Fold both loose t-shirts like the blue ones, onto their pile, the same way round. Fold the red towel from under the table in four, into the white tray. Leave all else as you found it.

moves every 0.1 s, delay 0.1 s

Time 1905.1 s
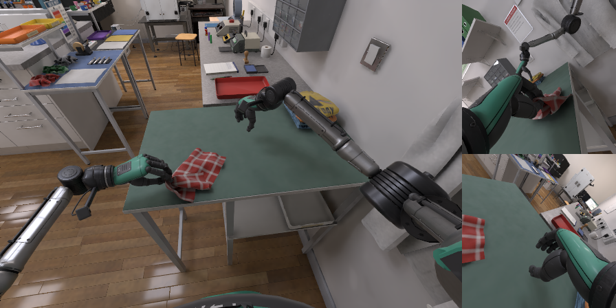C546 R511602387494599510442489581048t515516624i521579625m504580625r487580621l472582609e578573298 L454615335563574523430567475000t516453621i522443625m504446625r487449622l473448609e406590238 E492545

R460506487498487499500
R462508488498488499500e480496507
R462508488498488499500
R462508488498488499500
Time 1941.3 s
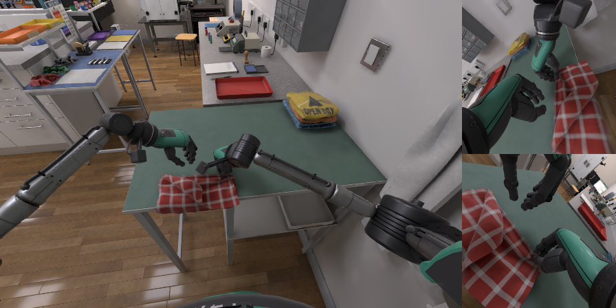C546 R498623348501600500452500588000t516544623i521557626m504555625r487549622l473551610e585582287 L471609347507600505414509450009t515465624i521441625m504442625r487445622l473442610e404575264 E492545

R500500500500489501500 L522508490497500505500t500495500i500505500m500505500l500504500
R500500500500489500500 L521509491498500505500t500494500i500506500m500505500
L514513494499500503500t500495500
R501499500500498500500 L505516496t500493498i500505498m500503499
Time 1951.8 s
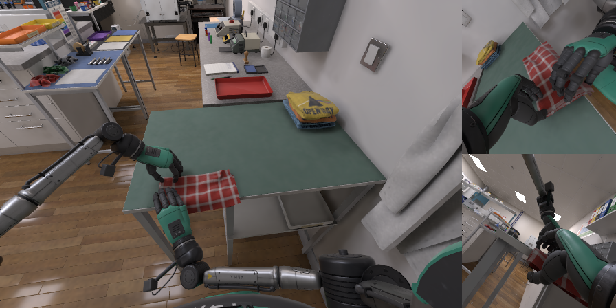C546 R452631323456547576476412541066t515507624i521587625m504587625r487588621l473589609e559601267 L451625343501600501401502487026t514474624i521433626m504432626r487432622l473431609e403574264 E492545

L501504500t501496499i500503499m500502499r500507500l500507500
L502504500t501490498i499506499m500503499r500507500
L504504500t502481495i499509498m501504499
L505504500t503472490i499513496m501507498
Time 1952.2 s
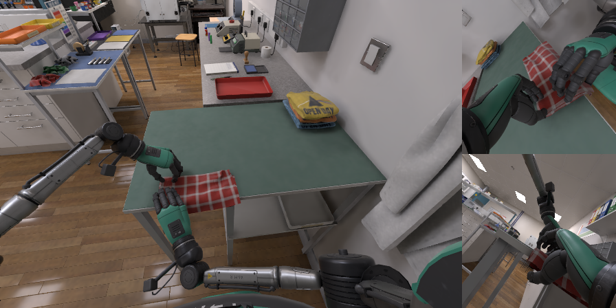C546 R452631323456547576476412541066t515507624i521587625m504587625r487588621l473589609e559601267 L451625344501600501401501487017t515469624i521439624m504436625r487439622l473437609e403574264 E492545

L505503500t503474490i500511496m500507498r500502500l500501500
L503502500t502486494i500508498m500505499r500503500l500502500
L503501500i500507498l500503500
L503501500t502493498m500502500r500503500l500503500
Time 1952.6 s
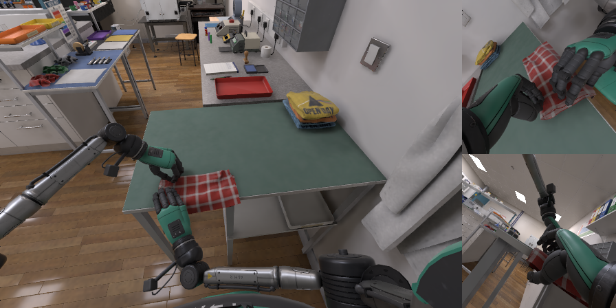C546 R452631322456547576476412541066t515507624i521587625m504587625r487588621l473589609e559601267 L453626343502600501401502487000t516453619i521445623m504443623r487441622l473439609e404574264 E492545

L504501500t499510506i500497503m500500503r500505500l500505500
L504501500t499509506i500498503r500505500l500506500
Lt500504504i500499502m500502502r500506500l500506500
Lt500500502i500502501m500504501r500506500l500506500
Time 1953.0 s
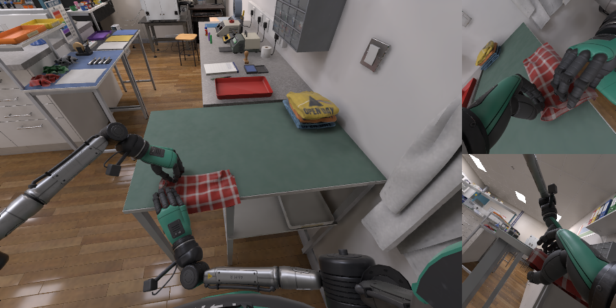C546 R452631323456547576476412541066t515507624i521587625m504587625r487588621l473589609e559601267 L454625344502600501401502487000t515458623i521446625m504444625r487447622l472445610e404575265 E492545

Lt500497501i500503501r500506500l500505500
Lt500496500i500505500m500505500
Lt500495500i500506499m500506500
Lm500504499
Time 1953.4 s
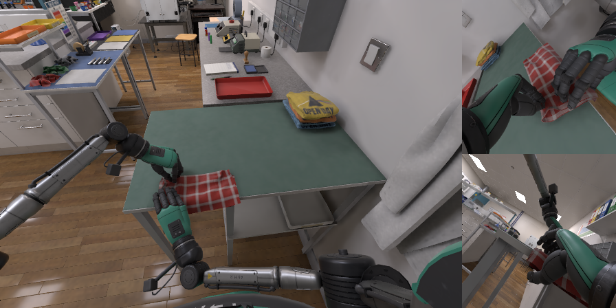C546 R452631323456547576476412541066t515507624i521587625m504587625r487588621l473589609e559601267 L454625344502600501401502487000t515458625i521447626m504449626r487453622l472450610e404574265 E492545

Lt501487495i499510497m500503498
Lt503474489i498517493m500506496
Lt504467485i498520491m501508496
Lm501508496
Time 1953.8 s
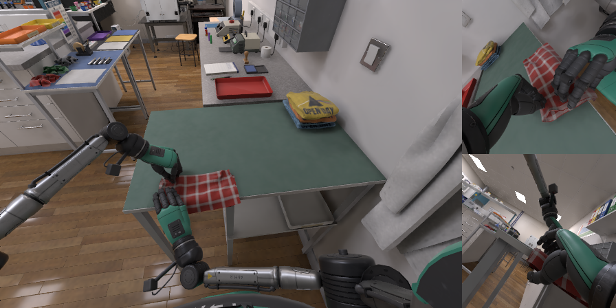C546 R452631323456547576476412541066t515507624i521587625m504587625r487588621l473589609e559601267 L454625344501600501401502487000t514455625i524452625m504452625r487453622l472451610e404574265 E492545

Li495514493
Li497516492
Li497516492
Rt501502500i500499500r500498500l500499500
R501499499t501507500i500497500m500498500
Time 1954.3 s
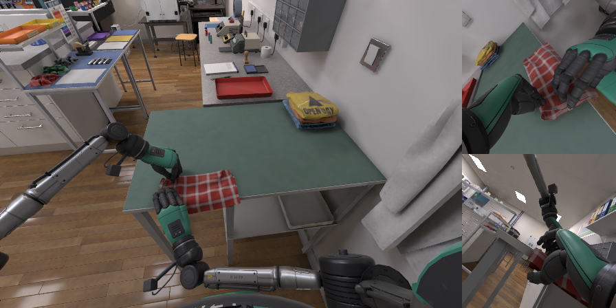C546 R452631323456547576476412541066t515507624i521587625m504587625r487588621l473589609e559601267 L454625344502600501401502487000t513451624i522452625m504452625r487453622l472451610e404575265 E492545

R501497499t500503500i500496500m500496500r500497500l500499500
R501497498t500505500m500498500l499500499
R501498498t500501500i500499500l499500499
R501498497t500501500i500499500m500499500r500496500l499501499
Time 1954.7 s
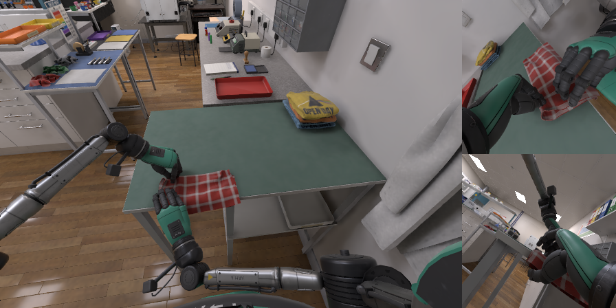C546 R452630322456547576476412541057t515512624i521583625m504585625r487585621l473582611e560601267 L454625344502600501401502487000t513451624i522452625m504452625r487453622l472451610e404575265 E492545

R501498496t500506500i500496500m500497500r500494500l499498498
R501498495t500502500m500496500r500497500l499506498
R501498495t500503500i500496500m500495500r500497500l499500498
R501498495t500502500i500498500m500499500r500496500l500498499
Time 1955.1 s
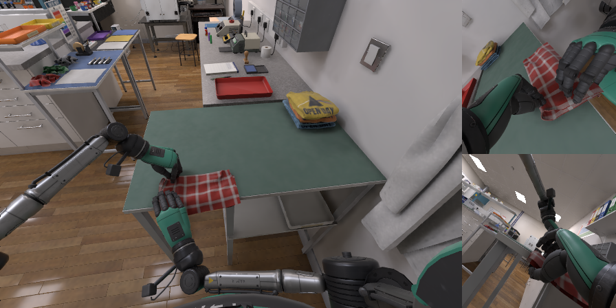C546 R452629320456547576476412541050t515515624i521580625m504581625r487580621l473584610e560601266 L454625344502600501401502487000t513451624i522452625m504452625r487453622l472451610e404575265 E492545

R502498496t500509499i500496499m500498499r500495500l500493500
R501497496t500502500i500497500m500496500r500498500l500499500
R501497497t500503500i500497500m500498500r500497500l500496500
R501498497t500498501i500500501r500499500l500500499
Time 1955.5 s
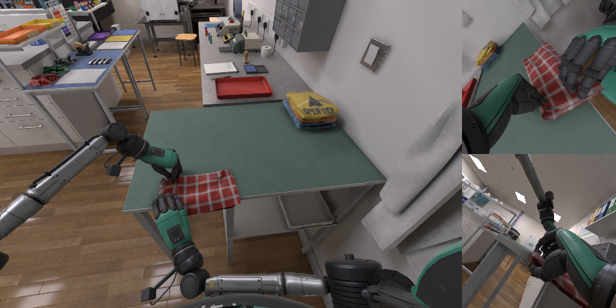C546 R453628318456547576476412541042t515520624i521576625m504578625r487576621l472579609e562601265 L454625344502600501401502487000t513451624i522452625m504452625r487453622l472451610e404575265 E492545

R501498497t500503500i500495500m500496500r500496500l500496500
R501498496i500496500l500497500
R501498497t500504500i500494500m500495500r500496500l500494500
R501498498t500503500m500495500l500496500
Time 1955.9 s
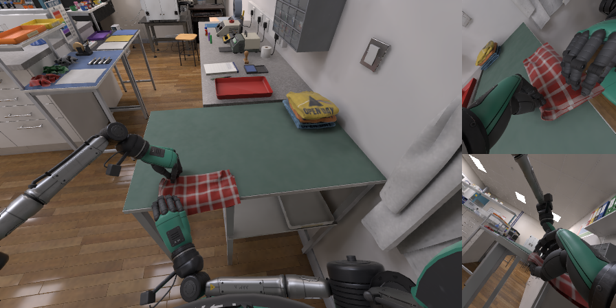C546 R453627316456547576476412541036t515522624i521572625m504574625r487572621l472575609e562601265 L454625344502600501401502487000t513451624i522452625m504452625r487453622l472451610e404575265 E492545

R501498499t500503500i500495500m500495500r500496500l500495500
R501499499t500504500m500495500l500497500
R500499499i500496500m500495500r500495500l500496500
R500498499t500504500m500496500
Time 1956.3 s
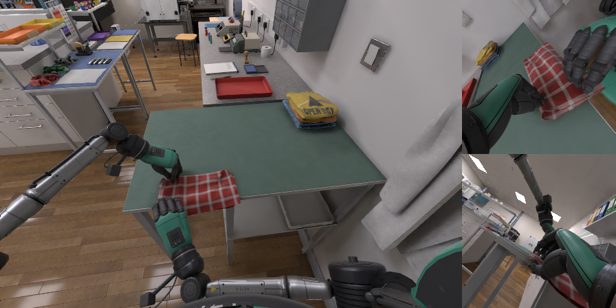C546 R454626315456547576476412541026t515526624i521567626m504568625r487568621l472569609e563601264 L454625344502600501401502487000t513451624i522452625m504452625r487453622l472451610e404575265 E492545

R501498499t500504500i500496500m500495500r500495500l500496500
R501500499t500504500
Rt500504500i500495500m500495500r500496500l500495500
R500502500t499504500r500497500
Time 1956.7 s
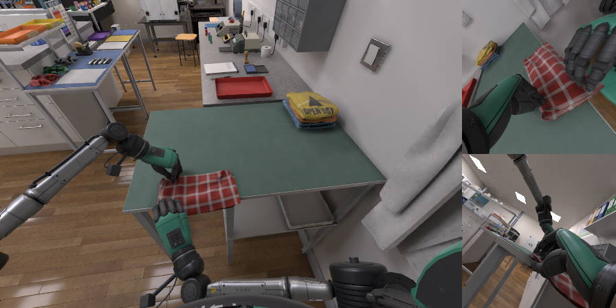C546 R454626315456547576476412541016t516531624i521562626m504562625r487562621l472564609e564602264 L454625344502600501401502487000t513451624i522452625m504452625r487453622l472451610e404575265 E492545

R501502500t499504500i500495500m500495500r500495500l500495500
R501501499t500504500
R501501499t500504500i500494500m500495500r500495500l500495500
Rt500504500i500494500m500495500r500495500l500495500
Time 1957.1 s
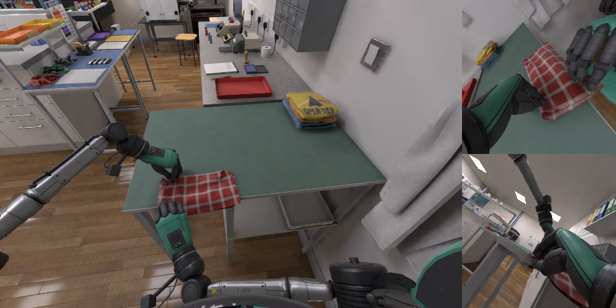C546 R454627314456547576476412541007t515535624i521557626m504557625r487557621l472560609e564602264 L454625344502600501401502487000t513451624i522452625m504452625r487453622l472451610e404575265 E492545

R500502500t500504500i500493499m500495500r500495500l500495500
Rt500505500i500493499m500495500r500495500l501495500
R500500500t500505500i500493499m500495500r500495500l501495500
Rt500507499m500494499r500495500l500495500
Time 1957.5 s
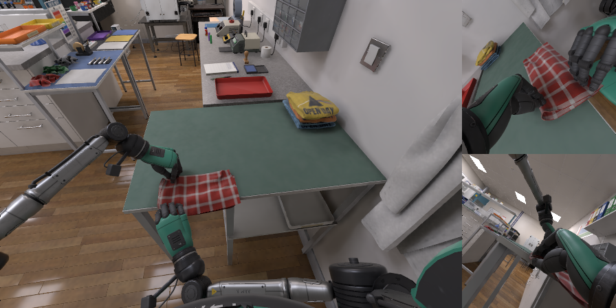C546 R454627314456547576476412541000t515537625i522552626m504552626r487551622l472553609e564602264 L454625344502600501401502487000t513451624i522452625m504452625r487453622l472451610e404575265 E492545

Rt501512496i499493497m501496498
Rt503524491i498488495m501493496l500498500
Rt505534485i497483493m501490495
Rt505535485
hold
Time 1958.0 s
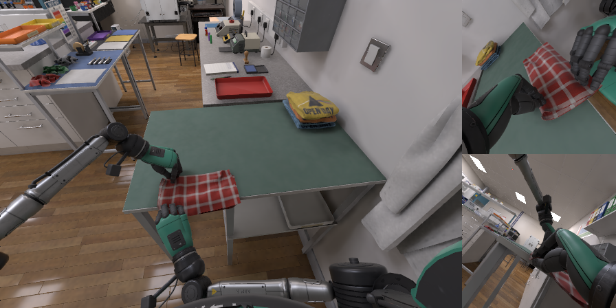C546 R454627314456547576476412541000t513537625i522548625m504550626r487547622l472549609e564602264 L454625344502600501401502487000t513451624i522452625m504452625r487453622l472451610e404575265 E492545

hold
hold
L500500500500501500500t505474487
L500496500500502500500t504483492i498510496m501504498r500497500l500498500
L499494501499502500500t503500499i499498500m500497500r500493500l500494500
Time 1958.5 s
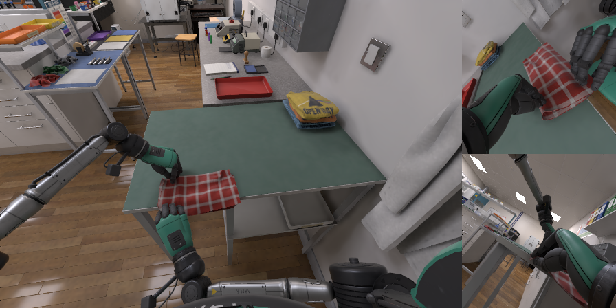C546 R454627314456547576476412541000t513539625i523548625m502551626r487547622l472549609e564602264 L454625344502600501401502487000t513451624i522452625m504451625r487453622l472451610e404574265 E492545

L499492501500503500500t502505501m500499500r500496500l500497500
L498491501500508500500t502511501i499494500m500494500r500493500l500492500
L497491501500513500500t503513500i500488500m500493500r500490500l500491500
L497492502500514500500t502517501i500485500m500488500r501491500l500487500
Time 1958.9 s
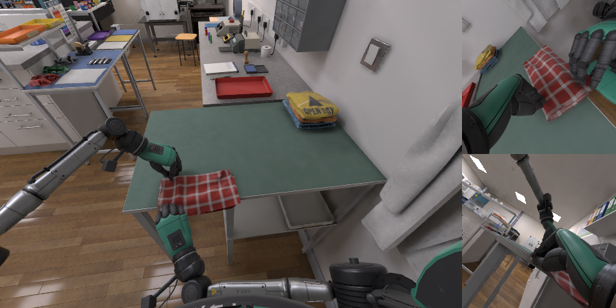C546 R454627314456547576476412541000t513539625i523548625m502551626r487547622l472549609e564602264 L453622344502600500400502497000t513456624i521449626m504447625r487446622l472444609e405573268 E492545

L497493503500514500500t501502500i500499500m500499500r500501500l500501500
L496494502500515500500t500503500i500499500m500497500r500499500l500499500
L495496501500514500500t500506500i500495500m500493500r500493500l500495500
L495497502500514500500t500513500i500487500m500488500r501492499l500491500
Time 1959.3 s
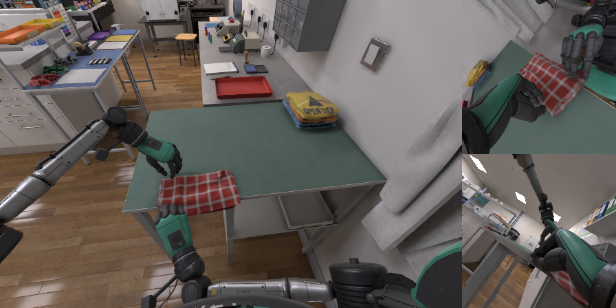C546 R454627314456547576476412541000t513539625i523548625m502551626r487547622l472549609e564602263 L452619345502600500401502516008t515465624i521441626m504442625r487442622l472439610e408570272 E492545

L495498502500514500500t500502500i500498500m500499500r500498500l500498500
L496500502500513501500t500503500i500497500m500498500r500496500l500497499
L497502501500512501500t500506500i500494500m500493500r500491500l500492499
L497502501500512501500t500510500i500490500m500489500r500490500l500489500
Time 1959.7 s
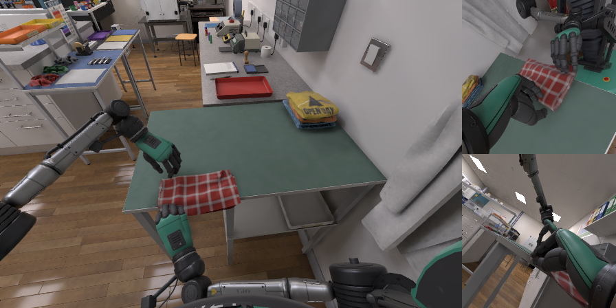C546 R454627314456547576476412541000t513539625i523548625m502551626r487547622l472549609e564602263 L450619345502600500407502536023t515473624i521434626m504435625r488435622l472433609e412568277 E492545

L496503501500512501500r500492500l500492500
L497504501
L500505501500502500500
L500508500
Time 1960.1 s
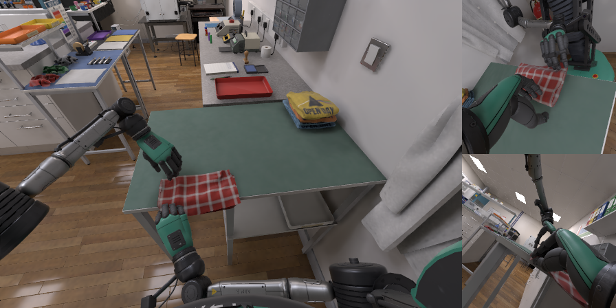C546 R454627314456547576476412541000t513539625i523548625m502551626r487547622l472549609e564602263 L448620346501600500413501550043t515482624i521424626m504424625r488424621l472422609e416566281 E492545

L500510500
L500511500
L500511500
hold
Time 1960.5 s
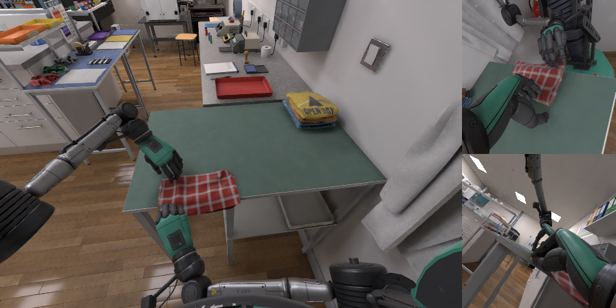C546 R454627314456547576476412541000t513539625i523548625m502551626r487547622l472549609e564602263 L448625346501600500414501550043t515482624i521424626m504424625r488424621l472422609e418567281 E492545

L500502499
Li500499500
hold
Lt500498500i500501500m500502500r500502500l500502500
L501502499t500495500i500502500m500501500r500506500l500506500
L502502498t501490499i500505500m500502500
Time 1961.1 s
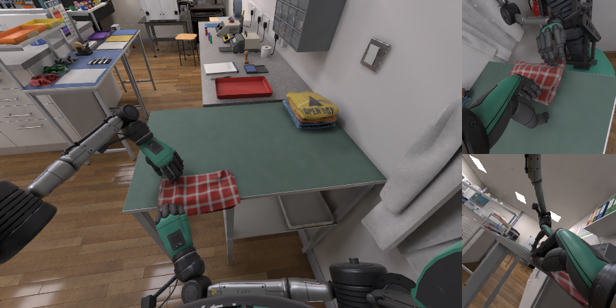C546 R454627314456547576476412541000t513539625i523548625m502551626r487547622l472549609e564602264 L449625346502600500414501550042t515482624i521425625m504425625r488425621l472423609e418567281 E492545

L502502498t501482496i499509498m500504499r500504500l500504500
L502502498t501482496i499510498m500505499r500503500l500503500
L502502499t502480494i499513497m501507499r500504500l500504500
L502501499t499509503i500498501m500500501r500502500l500502500e498498500
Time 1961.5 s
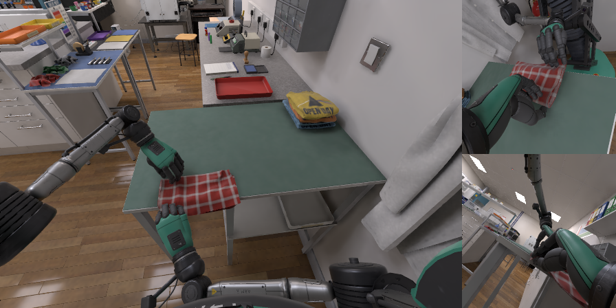C546 R454627314456547576476412541000t513539625i523548625m502551626r487547622l472549609e563602264 L450625345502600500414501550020t516466621i521432624m504429624r488430621l472428609e417568281 E492545

L502501499t499511504i501499502m500502501r500503500l500503500
L502501499t498510504i501498502m500502501r500504500l500505500
L503502498i500501501m500503501
L503502497t500497501i500502501m500503501r500505500l500505500
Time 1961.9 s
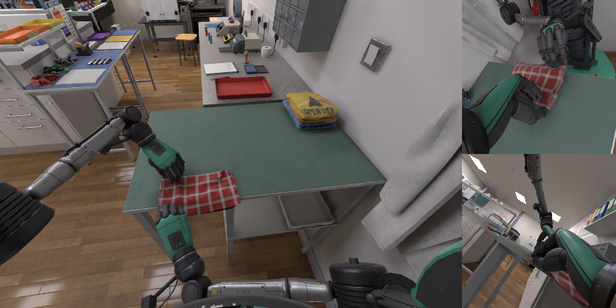C546 R454627314456547576476412541000t513539625i523548625m502551626r487547622l472549609e564602264 L451626345501600500414501550020t515471624i521437624m504434625r488435621l472433609e417567281 E492545

L504502497t500496500i500502501m500504501
Lt500494500i500503501m500504501r500505500l500505500
L504503498t500491499i500503500m500505500r500504500
L504503497i500504500m500505500r500505500l500505500
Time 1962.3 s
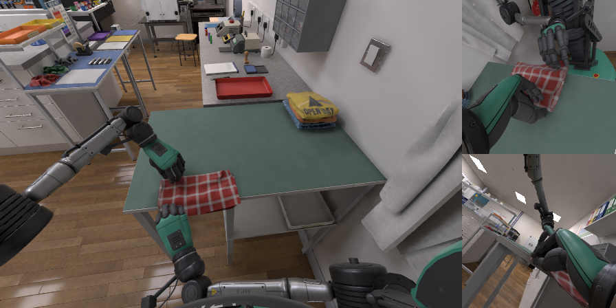C546 R454627314456547576476412541000t513539625i523548625m502551626r487547622l472549609e564602264 L452625344501600500414501550017t515471625i521441625m504438625r488440621l472438609e416568280 E492545

L504503497t500492499i500504500m500505500r500505500l500505500
L503503498t500491499i500504500m500505500r500505500l500505500
L502503498t500491499i500504500m500505500r500505500l501505500
Lt500491499i500504500m500505500r500505500l501505500
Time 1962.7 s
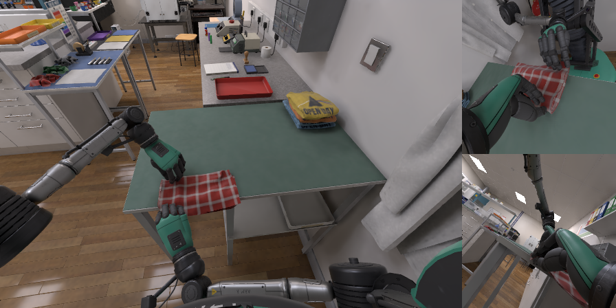C546 R454627314456547576476412541000t513539625i523548625m502551626r487547622l472549609e564602264 L453625344501600501414500550007t515467625i521446625m504444625r488446622l472444609e416568280 E492545

Lt500490499i500504500m500505500r500505500l500505500
Lt500490499i500504500m500506500r500504500l500504500
Lt500489499i500504499
Lt501488497m500502499
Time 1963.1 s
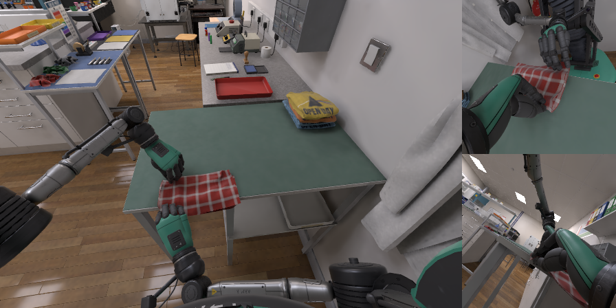C546 R454627314456547576476412541000t513539625i523548625m502551626r487547622l472549609e564602264 L453625344501600501414500550000t514463626i521451625m504451626r488452622l472450609e416568280 E492545

Lt502477492i499508497m500504497
Lt504466486i498514494m501508496
Lt504465484i498516492m501509496
Lt505466485
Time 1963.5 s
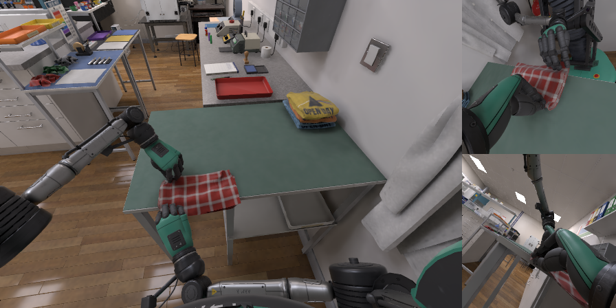C546 R454627314456547576476412541000t513539625i523548625m502551626r487547622l472549609e564602264 L453625344501600500413500550000t514459625i521453625m504453625r488453622l473451609e416568280 E492545

Li497515493
hold
R501498500 L502501500
R501494501 L502497500499499500500
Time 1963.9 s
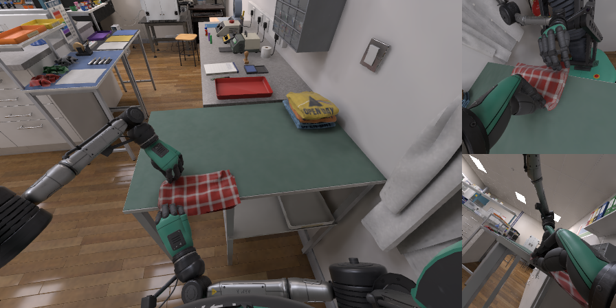C546 R454627314456547576476412541000t513539625i523548625m502551626r487547622l472549609e564602264 L453625344501600500413501550000t513456625i521452625m504453625r488453622l473451609e416568280 E492545

R501491501 L502493500499498499500
R502491500 L500491500500498499500
R502490500498502502500 L500490500500497499500
R503488501494505505500 L502489500499496499500
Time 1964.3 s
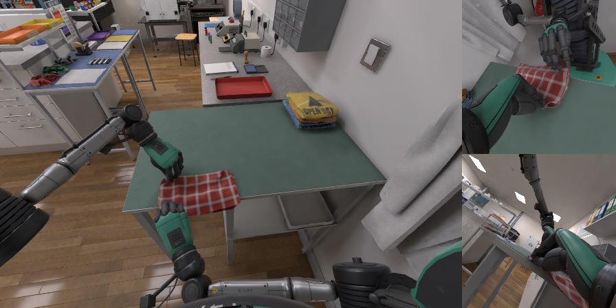C546 R455624314456547576476412541000t513539625i523548625m502551626r487547622l472549609e565601263 L453623343502600500412502548000t513456625i521452625m504453626r488453622l473451609e415568279 E492545

R504487501491507508500e499502494 L504489500499496499500
R506487501490508508500 L505489500499495499500
R505486502489508508500 L505488500499495499500t502499500i501500500m500499500r500498500l500499500
R505486501489508509500 L504488499500496498500t502501500i500498501m500497500r500496500l500496500
